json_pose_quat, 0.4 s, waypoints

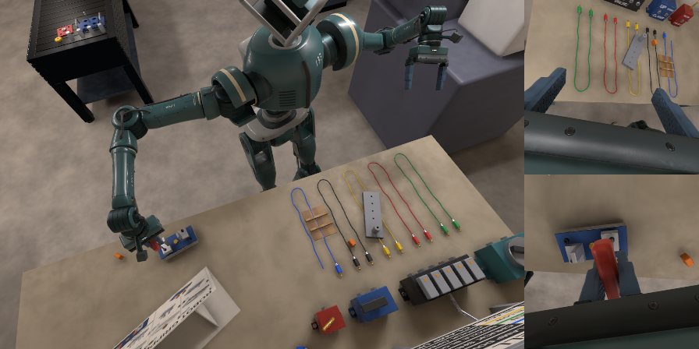R 219 -661 144, 1 0 -100, 4 -100 0, 16. L 343 339 321, 58 -45 -68, -42 -88 23, 110. Base. Camera 667 -466 1025, -45 22 -87, 56 83 -7
{"right": {"position": [0.219, -0.661, 0.144], "rotation": [0.002, 1.000, 0.019, 0.003], "gripper": 0.016}, "left": {"position": [0.343, 0.339, 0.321], "rotation": [0.188, 0.902, -0.159, 0.355], "gripper": 0.110}, "base": [0.000, 0.000, 0.000]}

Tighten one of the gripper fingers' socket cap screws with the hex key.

{"right": {"position": [0.219, -0.663, 0.144], "rotation": [-0.002, 0.907, -0.421, 0.002], "gripper": 0.000}}
